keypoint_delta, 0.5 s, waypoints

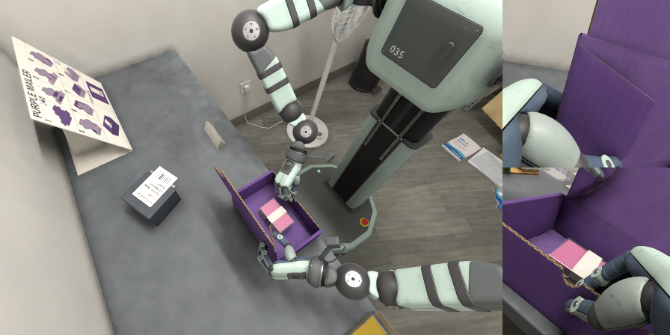R 122 678 292, 19 90 -38, -75 -12 -65, 0, tips 14 35 104, 18 44 106, 5 43 104, -10 40 102. L 36 595 137, -51 35 79, 84 -1 54, 22, tips 12 -10 105, 18 -44 105, 3 -44 105, -11 -42 103. Base. Camera 1510, 0 86 50, 100 0 0

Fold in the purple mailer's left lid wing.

R501506500501501502501501502t503537475i497473484m499492496r502491495 L500501499481499488517499512t501481498i499515495m500508499r500504500 B500500500
